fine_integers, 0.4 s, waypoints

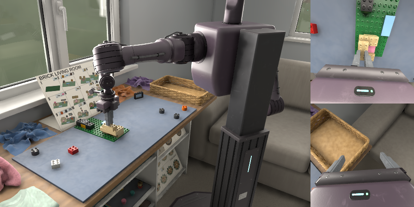R 450 -315 156, 65 -18 -74, -26 -96 1, 110. L 289 458 90, -1 -1 -100, 56 -83 0, 12. Base. Camera -782 768 683, 81 -42 -41, -45 -89 3
45029,-31469,15638,28149,-3737,10841,11000,28886,45816,9026,29989,9124,-166,1159,0,0,0

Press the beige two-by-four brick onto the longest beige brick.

45053,-31432,15715,28144,-3731,10831,11000,28893,45788,9329,29973,9116,-197,1160,12,5,-3
